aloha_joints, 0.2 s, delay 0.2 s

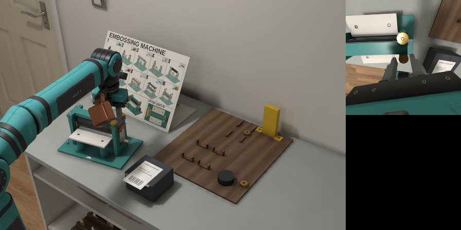R joints 10 -12 104 0 87 167, 530 -84 167, 0 0 -100, 6 -100 0, 33. Base. Camera -660 -690 1117, 77 26 -58, 29 -96 -3
[0.177, -0.202, 1.817, -0.001, 1.526, 2.909, 0.30, 0.000, 0.000, 0.000]

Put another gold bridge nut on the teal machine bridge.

[0.292, -0.183, 1.756, -0.001, 1.571, 2.698, 0.30, 0.000, 0.000, 0.000]
